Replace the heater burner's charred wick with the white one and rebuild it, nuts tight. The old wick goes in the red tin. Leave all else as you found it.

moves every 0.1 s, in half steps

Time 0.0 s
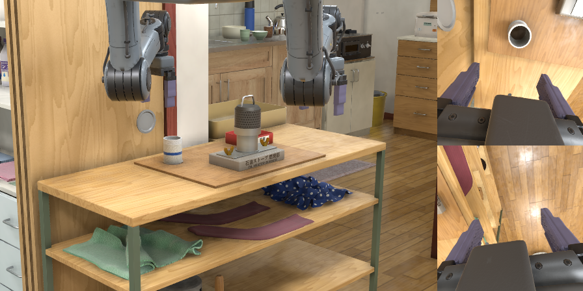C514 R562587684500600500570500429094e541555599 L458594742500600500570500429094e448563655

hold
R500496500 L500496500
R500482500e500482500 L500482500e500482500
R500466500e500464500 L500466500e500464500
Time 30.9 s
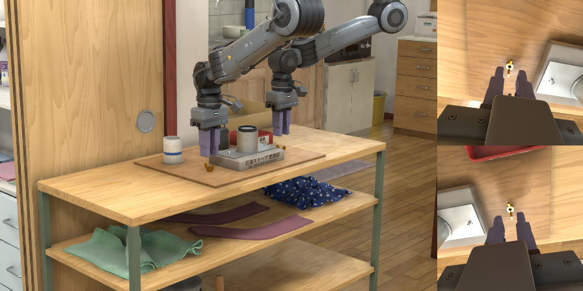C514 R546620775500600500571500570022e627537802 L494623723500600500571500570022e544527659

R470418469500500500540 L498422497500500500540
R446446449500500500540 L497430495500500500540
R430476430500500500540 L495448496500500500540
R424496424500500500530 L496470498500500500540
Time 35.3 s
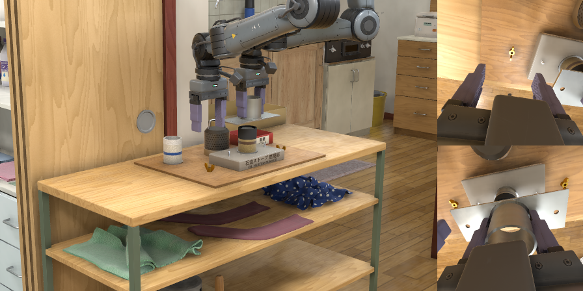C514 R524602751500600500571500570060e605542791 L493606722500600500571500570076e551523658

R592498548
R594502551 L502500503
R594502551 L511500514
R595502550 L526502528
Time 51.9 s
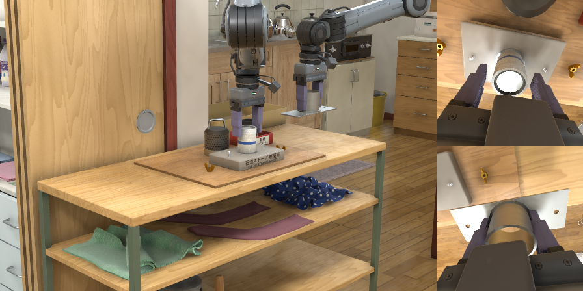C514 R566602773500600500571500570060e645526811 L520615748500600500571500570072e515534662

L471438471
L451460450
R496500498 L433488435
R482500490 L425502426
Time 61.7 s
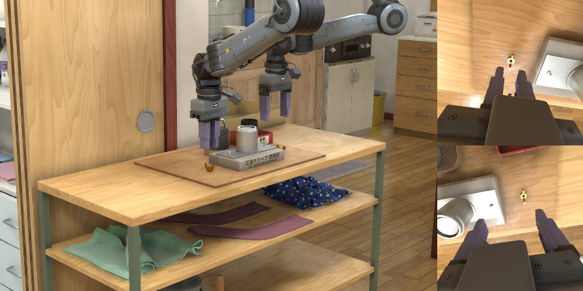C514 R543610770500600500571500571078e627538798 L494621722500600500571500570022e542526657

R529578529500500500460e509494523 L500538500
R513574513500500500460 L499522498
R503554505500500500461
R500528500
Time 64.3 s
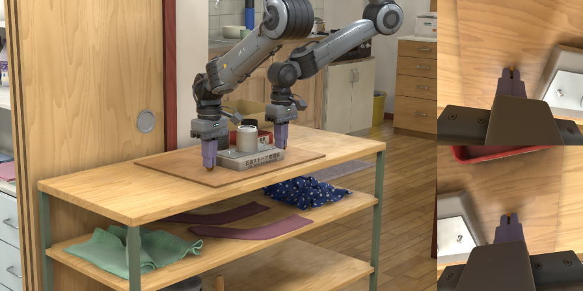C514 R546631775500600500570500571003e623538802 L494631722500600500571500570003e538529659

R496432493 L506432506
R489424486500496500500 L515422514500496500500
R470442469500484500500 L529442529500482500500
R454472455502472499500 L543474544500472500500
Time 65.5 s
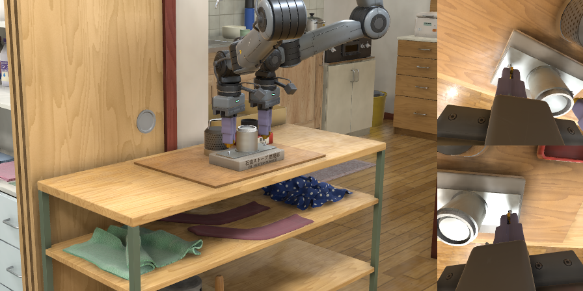C514 R533619761500600500550500587003e612541798 L507619735500600500551500586003e534529657

hold
hold
R500508500 L500508500
R500516500 L500516500
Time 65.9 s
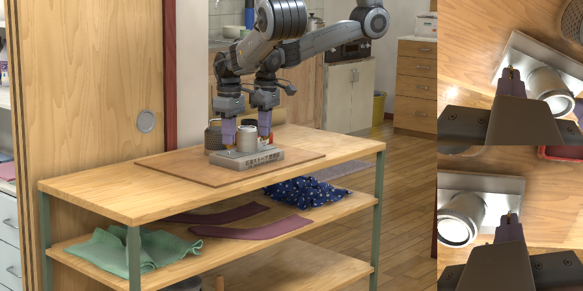C514 R533621761500600500550500586003e612541798 L507621735500600500551500586003e534529657

R500516500 L500518500
R500514500 L500514500
hold
hold
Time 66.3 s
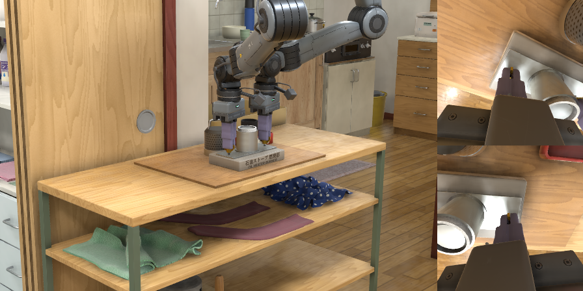C514 R533623761499600500550500586003e611541798 L507623735500600500551500586003e535530659

hold
L500500500
hold
R500504500 L500502500
R500506500 L500504500
R500504500
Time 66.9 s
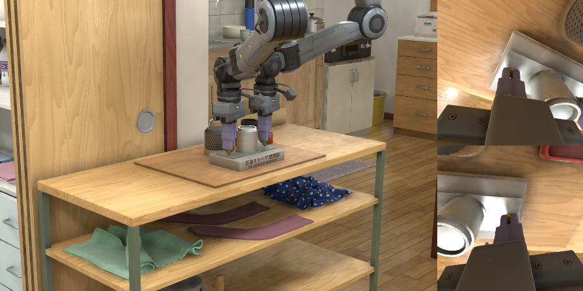C514 R533624761500600500550500586003e611541798 L507624735500600500551500586003e535530659

R502502499500500500537 L500502500500500500537
R500500500
hold
hold
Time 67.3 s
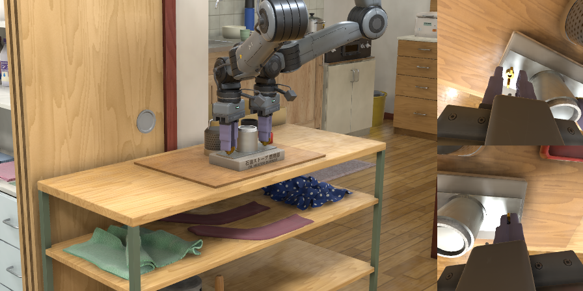C514 R533624761500600500550500586003e611541798 L507624735500600500551500586032e535530659

hold
hold
hold
hold
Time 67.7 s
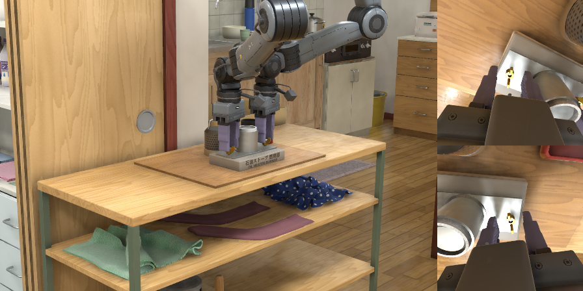C514 R533624761500600500550500586040e611541798 L507624735500600500551500586040e535530659

R498500504500502500500 L502500496500502500500
R490500522500516500500 L512500477500516500500
R484500543500530500500 L518500456500530500500
R493500544500534500500 L508500451500534500500
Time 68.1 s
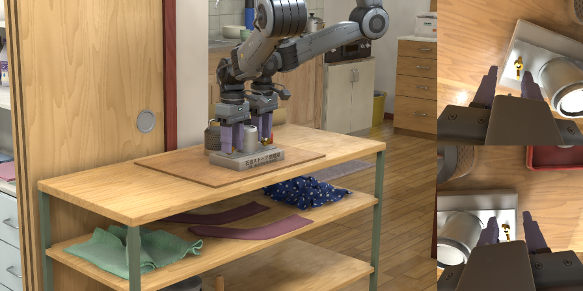C514 R531624768500600500563500578040e612541797 L509624729500600500563500577040e534527654

R508500537500530500500 L491502461500530500500
R525502527502518499500 L474502476500518500500
R538502517502508499500e530492519 L463500485
R547500497 L455500503
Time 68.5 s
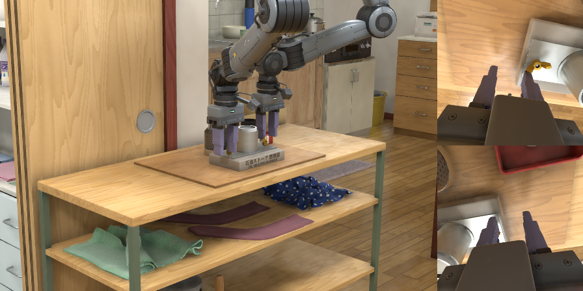C514 R537624772500600501572500570040e617540798 L503624724500600500572500570040e534525651

R547500481 L455500522
R537502464 L462500537500500500500
R527502456 L468500545
R508500455 L487500545
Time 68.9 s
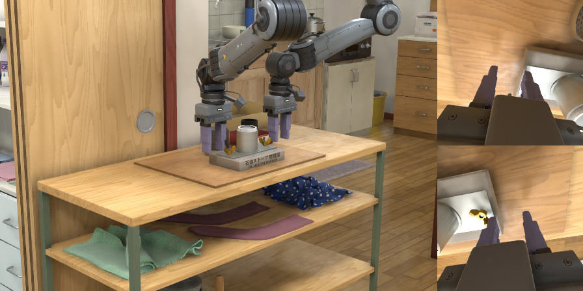C514 R544624765500600501571499570040e621539801 L496624732500600500572500570040e534530659

R494500459 L506500541
R475500471 L524500528
R463500485 L537500515
R454498502 L545500494
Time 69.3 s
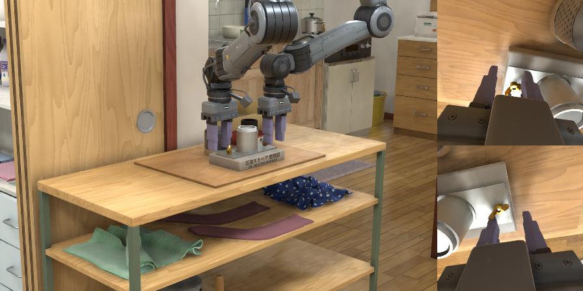C514 R539624760500600501571499570040e616540799 L502624737500600500572500570040e530532660

R455498518 L547500477
R462500534 L541500464
R473500544 L530500456
R489500544 L510500454
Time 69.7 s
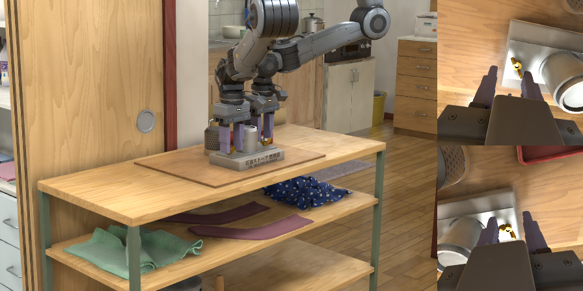C514 R531624767500600500571500570040e612541796 L509624730500600500572500570041e530527653

R506500541 L493502457
R523500531 L475502471
R537500515 L466502486
R546502498 L456500505
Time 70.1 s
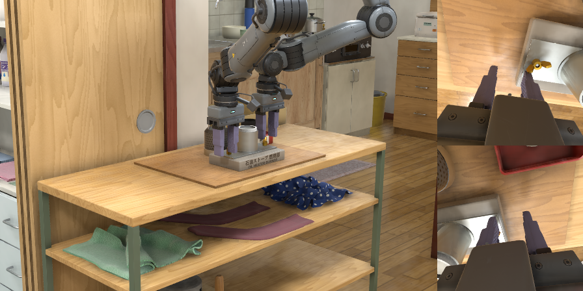C514 R537624772500600500571500570040e617540797 L504624724500600500572500570041e533525651

R547502481 L453500523
R538500466 L459500536
R529500455 L468498545
R508500455 L489500544
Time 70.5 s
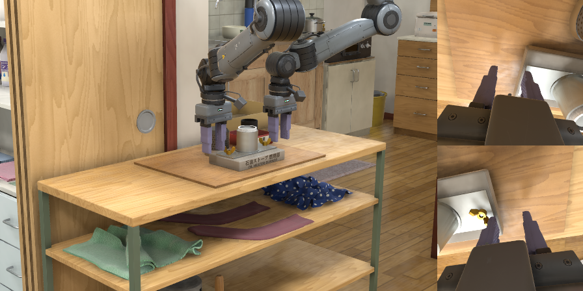C514 R544624764500600501571499570040e622539801 L496624732500600500572500570040e533530658

R492500460 L506500541
R475500471 L522500529
R464500482 L535500516
R454500502 L544500492
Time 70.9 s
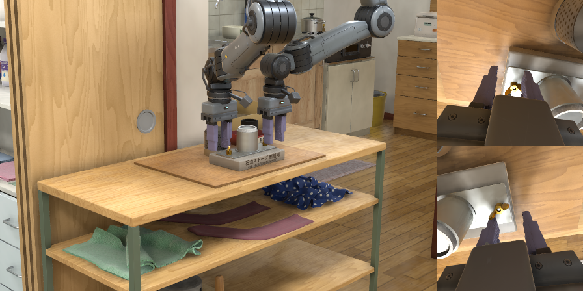C514 R538624759500600501571499570040e616540798 L501624737500600500572500570040e529532660

R455500518 L547500477
R462500534 L539500465e495478464
R473500544 L530502456e498476462
R489500544 L511500456
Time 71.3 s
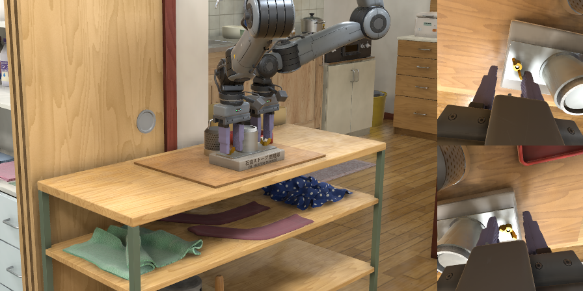C514 R531624767500600500571500570040e612541796 L509624729500600500572500570041e527527653

R507500543 L496500458
R526500531 L476502472
R537500515e531492521 L463502485
R545502497 L455500506
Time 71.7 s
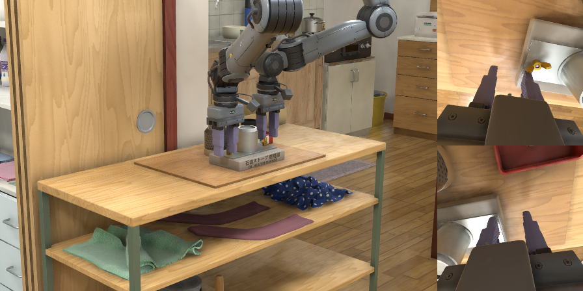C514 R537624772500600500571500570040e617540798 L503625724500600500572500570040e531525650

R544502480 L455500522
R539502465 L461500535
R530500456 L470498544
R508500455 L488498547
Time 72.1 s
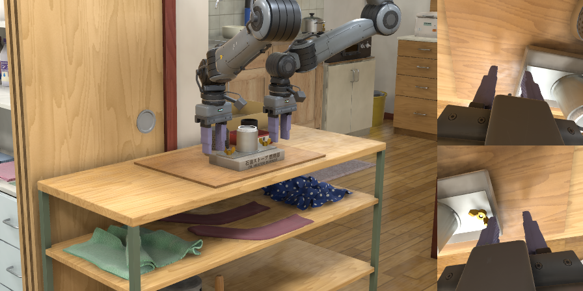C514 R544625765500600501571499570040e621539801 L496624732500600500572500570040e531530657

R491500458 L504500542
R477500469 L522500529
R464500482 L536500513
R456500501 L545500494
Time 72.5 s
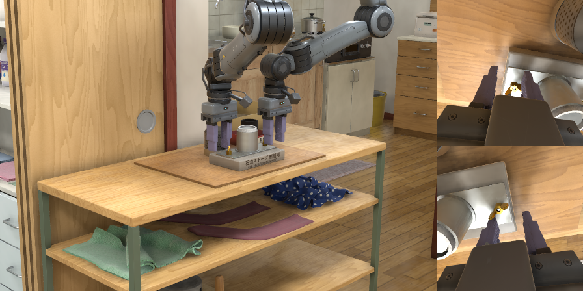C514 R539625759500600501571499570040e616540799 L501625738500600500572500570040e527532660

R453498519 L547500477
R461498535 L541500464
R473500540500500500490 L529502459499500498490
R492502514 L511502484
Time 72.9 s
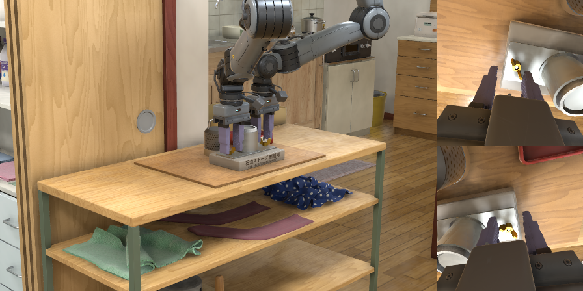C514 R531625766500600500571500570040e612541796 L509625730500600500571500570040e526528653

R506502487 L497500511500500500500
R510500478 L490498527
R514500480500492500500 L485498525501494502500
R508500486500460500500 L495500515500462500500
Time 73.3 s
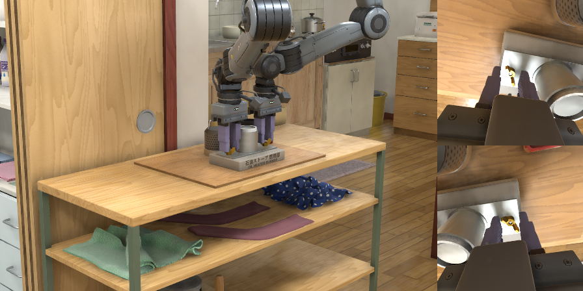C514 R533625761500600500567500574030e612541796 L507624735500600500568500574030e526530656

R502500496500434500500 L498502504500432500500
R498500501500450500500 L502502499500450500500
L500500500500482500500
hold
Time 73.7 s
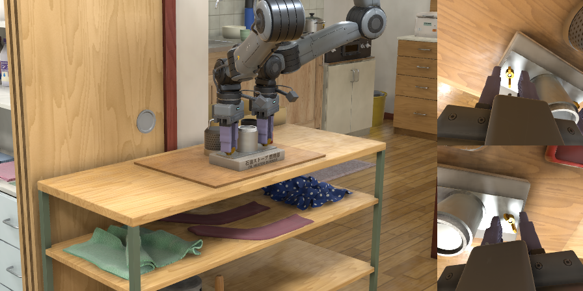C514 R533625761500600501543500590030e610541799 L507625735500600500543500590030e533530658

R500498500500500500470 L500500500500500500470
L500500500
R500500500
hold
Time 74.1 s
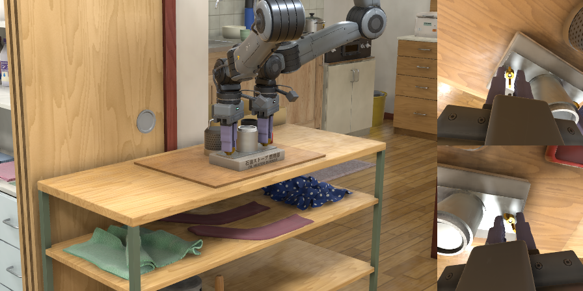C514 R533625761500600501543500590014e610541799 L507625735500600500543500590011e533530658

hold
hold
R500500500500506500500 L500500500500506500500
R500500500500534500500 L500500500500534500500
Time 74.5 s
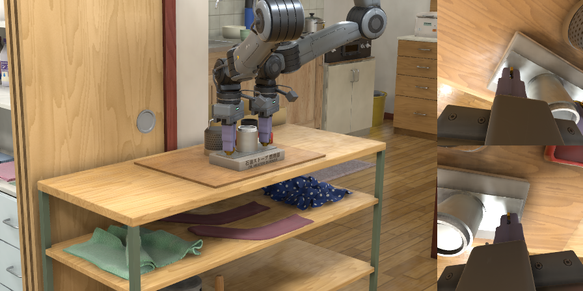C514 R533625761500600501547500588003e610541799 L507625735500600500548500588003e533530658

R500500500500566500500 L500500500500566500500
R500500500500580500500 L500500500500580500500
R500500500500582500500 L500500500500582500500
R500500500500574500500 L500500500500574500500
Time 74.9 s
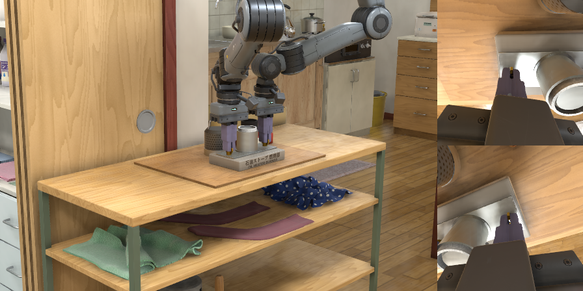C514 R533625761500600501587499549003e613541794 L507625735500600500588500548003e523530655

R500500500500564500500e505500485 L500500500500564500500
R500500500500560500500 L500500500500558500500
R499500498500556500500 L500500500501554502500
R499500498500536500500 L499500498501536502500
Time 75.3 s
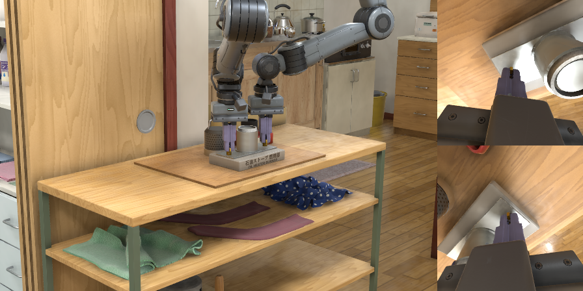C514 R533625761501600501599499512004e614541790 L507625735500600500599500512004e514530655

L499500498500516500500
hold
hold
R498500501500506500522 L500500500500506500522
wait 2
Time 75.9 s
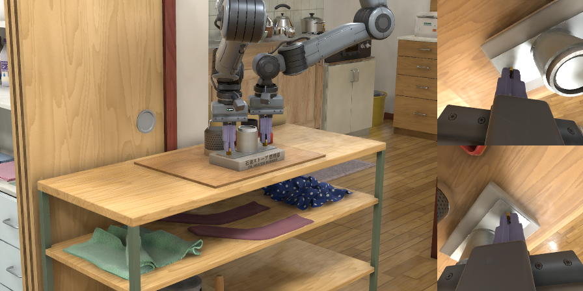C514 R534625761501600501599499510004e614541790 L507625735500600500600500509004e513530655

hold
hold
hold
hold
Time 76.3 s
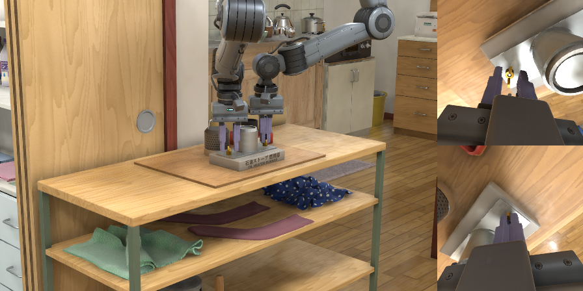C514 R533625761500600501600499510009e614541790 L507625735500600500600500507026e512530655

hold
hold
hold
R502496499 L500496500500498500500
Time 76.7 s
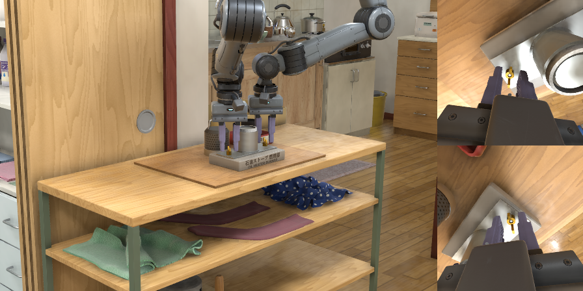C514 R533625761500600501600500508026e614541790 L507625735500600500600500507026e512530655

R502478499 L499476498500496500500
R501458502 L500452500500494500500
R505438509498496501500 L500428504500490500500
R516430523500492500500 L498414513500486500540
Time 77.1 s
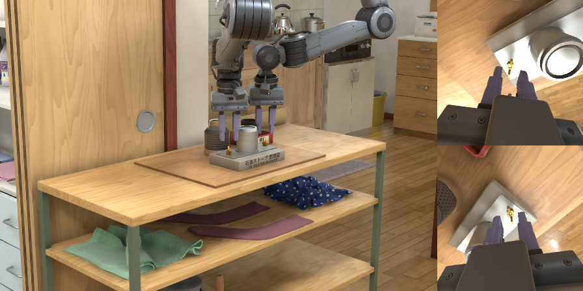C514 R534616762500600500600500509026e616541792 L507615736500600500599500512026e517528652

R537448546500486500500 L491428540500484500540
R552472567500478500500 L483452573500484500540
R557484575500474500500 L478476595500484500540
R552488571500476500500 L476494601498486501540
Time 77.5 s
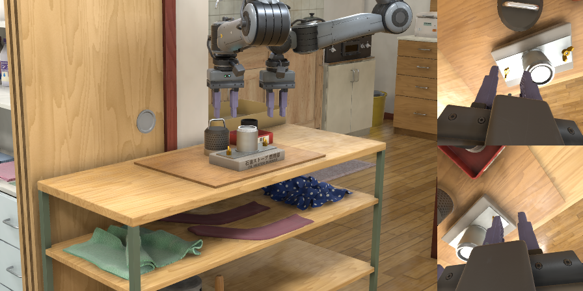C514 R544608775500600500597500524026e630537796 L504603749500600500597500524044e525534663

R541492552502482499500 L475500599498488501540
R530494538502488499500 L477502591500488500535
R515496521 L485512565502490499500
R505500504500498500500 L492522533
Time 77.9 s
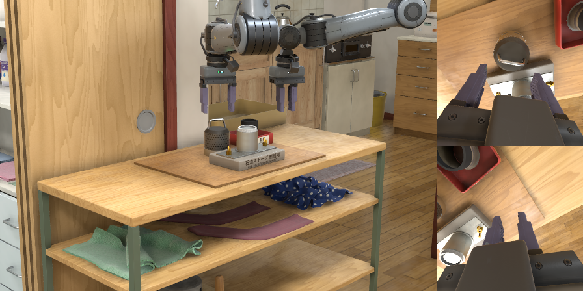C514 R551606784500600500594500533026e639533793 L499605768500600500595500532079e521540681

L496518509500498500500
hold
R501500502
hold
